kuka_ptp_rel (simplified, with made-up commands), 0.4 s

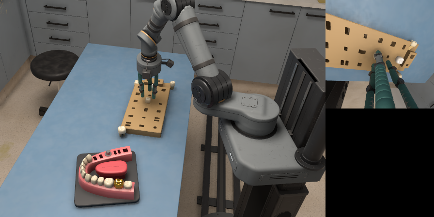R joints 22 38 37 113 -20 28 -101, 370 -399 930, -3 -13 -99, 71 -70 7, 41. Torso joints 824. Base. Camera 505 818 1869, -13 -76 -64, -99 12 5

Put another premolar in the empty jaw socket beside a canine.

PTP_REL {A1 -0.84, A2 1.13, A3 3.61, A4 -0.77, A5 -2.05, A6 -3.23, A7 3.83}
